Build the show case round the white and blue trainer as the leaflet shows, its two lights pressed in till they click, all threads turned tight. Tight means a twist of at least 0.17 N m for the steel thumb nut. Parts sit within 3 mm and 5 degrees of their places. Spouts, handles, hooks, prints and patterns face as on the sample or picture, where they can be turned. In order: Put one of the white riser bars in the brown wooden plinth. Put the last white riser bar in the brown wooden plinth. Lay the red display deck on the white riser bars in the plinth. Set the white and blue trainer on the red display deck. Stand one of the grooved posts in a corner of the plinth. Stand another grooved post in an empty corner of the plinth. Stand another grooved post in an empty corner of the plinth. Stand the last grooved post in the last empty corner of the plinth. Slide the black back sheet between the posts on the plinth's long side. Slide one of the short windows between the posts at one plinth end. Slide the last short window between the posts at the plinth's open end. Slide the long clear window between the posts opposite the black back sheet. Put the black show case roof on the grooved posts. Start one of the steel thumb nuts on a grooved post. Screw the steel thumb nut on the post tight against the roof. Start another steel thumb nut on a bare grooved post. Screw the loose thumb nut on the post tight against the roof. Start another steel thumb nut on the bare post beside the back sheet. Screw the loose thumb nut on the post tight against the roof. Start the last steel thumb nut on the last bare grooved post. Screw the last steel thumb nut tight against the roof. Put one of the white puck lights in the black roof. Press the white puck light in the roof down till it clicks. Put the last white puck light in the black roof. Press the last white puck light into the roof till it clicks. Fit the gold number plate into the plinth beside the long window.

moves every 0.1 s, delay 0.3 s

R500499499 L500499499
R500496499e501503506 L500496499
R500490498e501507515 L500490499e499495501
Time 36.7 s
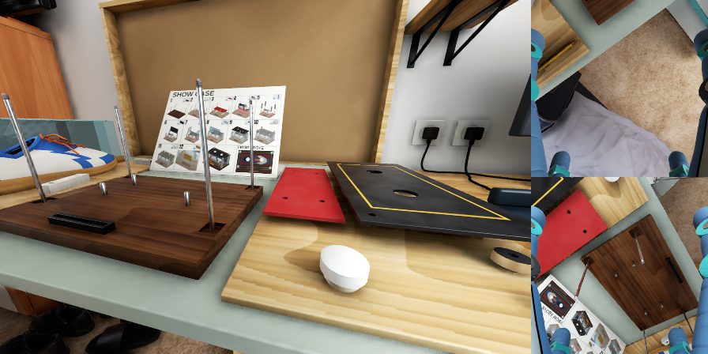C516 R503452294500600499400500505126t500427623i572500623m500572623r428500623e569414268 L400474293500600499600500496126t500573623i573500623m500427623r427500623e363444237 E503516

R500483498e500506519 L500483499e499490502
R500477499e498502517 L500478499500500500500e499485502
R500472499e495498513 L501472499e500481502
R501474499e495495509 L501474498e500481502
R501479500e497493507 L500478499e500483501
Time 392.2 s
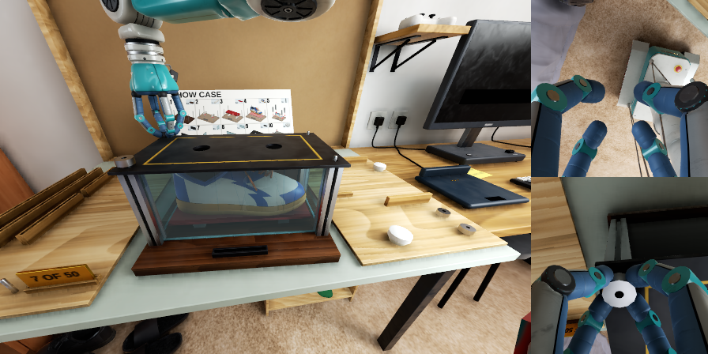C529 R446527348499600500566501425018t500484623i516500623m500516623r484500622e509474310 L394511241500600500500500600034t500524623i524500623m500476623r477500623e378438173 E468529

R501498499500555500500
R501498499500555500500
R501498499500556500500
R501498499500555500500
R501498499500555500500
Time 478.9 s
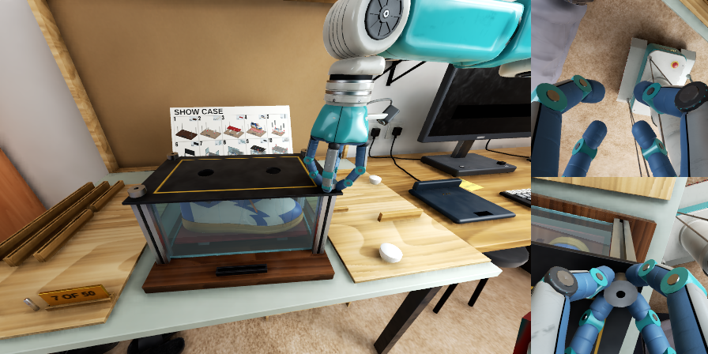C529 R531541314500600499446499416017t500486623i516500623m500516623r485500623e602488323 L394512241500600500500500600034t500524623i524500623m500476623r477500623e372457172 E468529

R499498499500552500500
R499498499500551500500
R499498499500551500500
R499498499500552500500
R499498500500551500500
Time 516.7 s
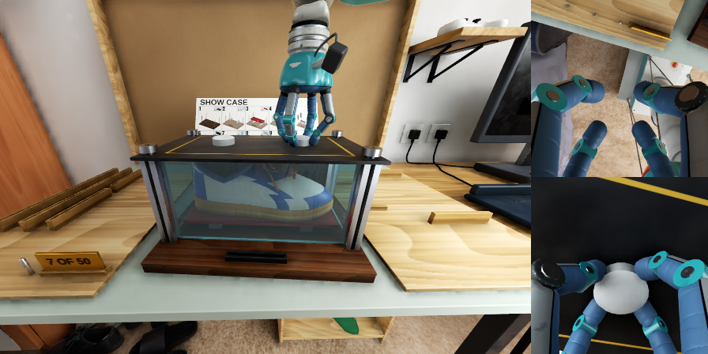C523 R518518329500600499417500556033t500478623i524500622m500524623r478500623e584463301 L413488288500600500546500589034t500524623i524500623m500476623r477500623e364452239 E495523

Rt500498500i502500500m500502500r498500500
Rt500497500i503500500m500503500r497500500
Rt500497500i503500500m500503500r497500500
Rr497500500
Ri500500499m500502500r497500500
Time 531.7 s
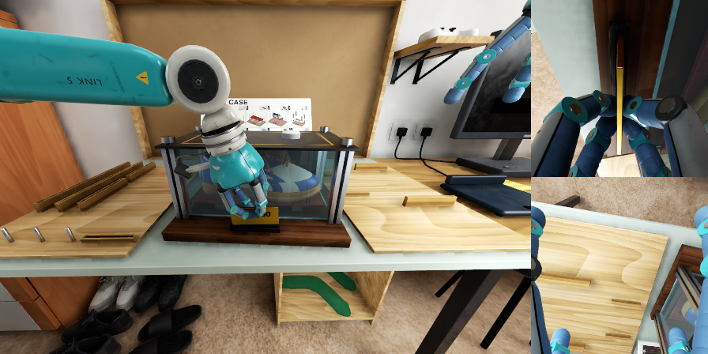C523 R579501301500600500417500556126t500427623i573500623m500572624r427500623e637452260 L496548316527595513434508575003t500508622i508500622m500492623r492500623e414490286 E495523

L499501499
L500502500
L500502500i479499485r522499484
L499502499
L499502499
L500502499
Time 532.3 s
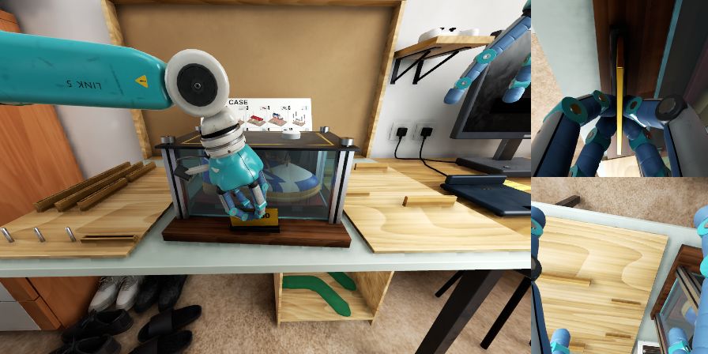C523 R579501301500600500417500556126t500427623i573500623m500572624r427500623e637452260 L496549316527595513434508575003t500508622i508500622m500492623r492500623e414491286 E495523

L500501499
hold
hold
L500499499500500501500
L501499499500500502500
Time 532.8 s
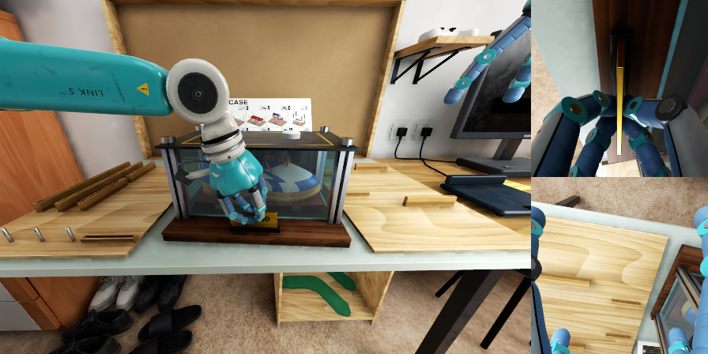C523 R579501301500600500417500556126t500427623i573500623m500572624r427500623e637452260 L496551316527595513434508575003t500508622i508500622m500492623r492500622e414492286 E495523

L501499500500499502500
L501499500500499502500
L500499500500500502500
L500499500500500502500
L501499500500500502500
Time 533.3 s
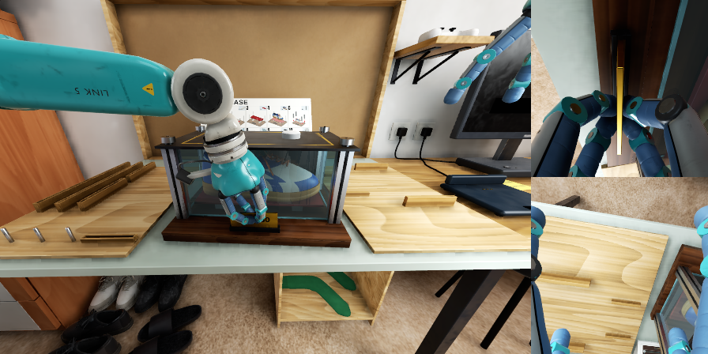C523 R579501301500600500417500556126t500427623i573500623m500572624r427500623e637452260 L496551317524596513434507575003t500508622i508500622m500492623r492500622e415492286 E495523

L501499500500500502500
L501499500501500502500
Lt500490494i484499490m499519488r517499489
L500499501502499501500t500496498i494500497m500507497r506500497
L500499502503499500500t500501500i501500500m500499500r499500500
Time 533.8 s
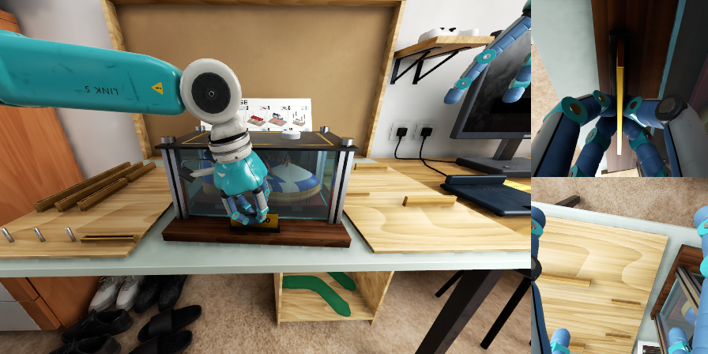C523 R579501301500600500417500556126t500427623i573500623m500572624r427500623e637452260 L496551317521597513434504575003t500508622i508500622m500492623r492500622e417491287 E495523

L500499502504500500500t500502500i502500500m500498500r498500500
L500499501506500500500t500503500i503500500m500497500r497500500
L500499500506500500500t500503500i503500500m500497500r497500500
L500499499505500499500t500502499m500497499r498500499
L500499499503500499500i502500499
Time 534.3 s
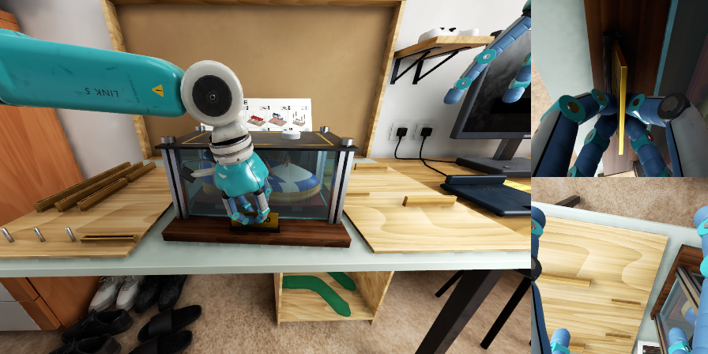C523 R579501301500600500417500556126t500427623i573500623m500572624r427500623e637452260 L496551318520596518433500574007t500511623i510500623m500490623r489500623e417491287 E495523

Lt500499500m500499500
Lt500499500i501500500
hold
Lt500505500i505500500m500494500r495500500
Lt500508501i508500501m500491500r492500501
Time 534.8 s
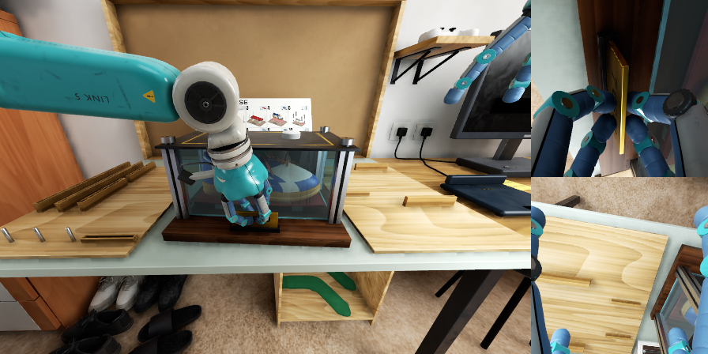C523 R579501301500600500417500556126t500427623i573500623m500572624r427500623e637452260 L496552318521595524433496574012t500513622i513500622m500487623r486500622e416491287 E495523

hold
Lt500505501
hold
hold
Li501500500
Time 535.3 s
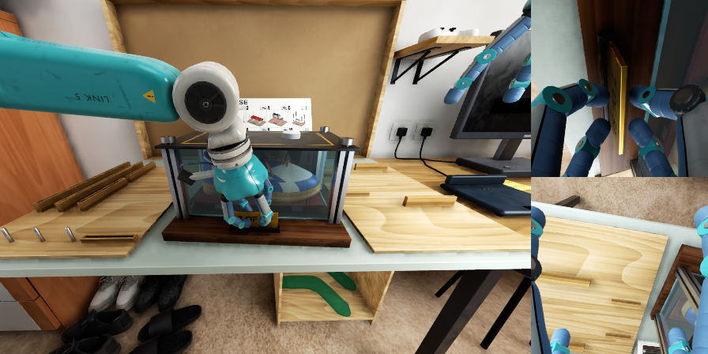C523 R579501301500600500417500556126t500427623i573500623m500572624r427500623e637452260 L496552318520595524433496574026t500519623i519500623m500480623r480500623e416491287 E495523

hold
L500498499
L500492499
L500486498
L499483496
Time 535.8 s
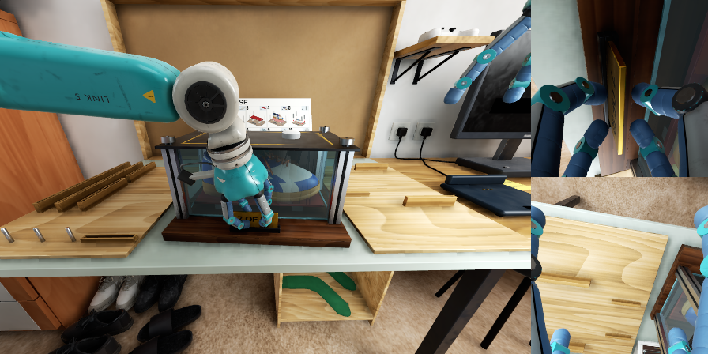C523 R579501301500600500417500556126t500427623i573500623m500572624r427500623e637452260 L496552318521595524433496574030t500522623i522500623m500478623r479500623e416491287 E495523

L498483494
L498483491
L497485490
L498491494e497493500
Le501494501
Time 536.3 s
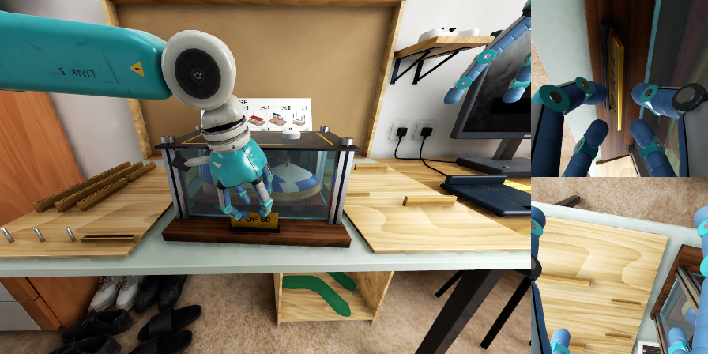C523 R579501301500600500417500556126t500427623i573500623m500572624r427500623e637452260 L496545316521595524433496574030t500522623i522500623m500478623r479500623e415488287 E495523

L500499499
hold
L500497498
L496490493
L490482488
